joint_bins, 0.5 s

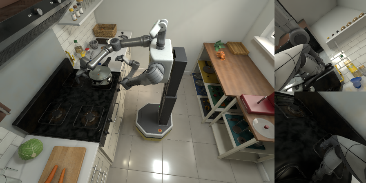R joints 83 18 -84 61 67 -57 52, 797 45 1004, -13 -4 -99, 95 28 -14, 103, tips 9 -7 134, 25 112 135, 6 113 135, -11 113 131. L joints 50 -13 -93 69 -61 -101 100, 506 -266 1064, 96 -4 -26, -26 1 -97, 0, tips 18 -44 134, 25 -55 136, 7 -54 135, -12 -55 131. Torso joints 815. Base. Camera 139 913 1935, 7 -64 -77, -99 -10 -1

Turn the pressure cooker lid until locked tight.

128 130 128 133 126 127 131 255 128 126 127 128 128 128 128 128 128 128 128 128 128 128 128 128 128 128 128 0 128 127 128 128 128 128 128 128 128 128 128 128 128 128 128 128
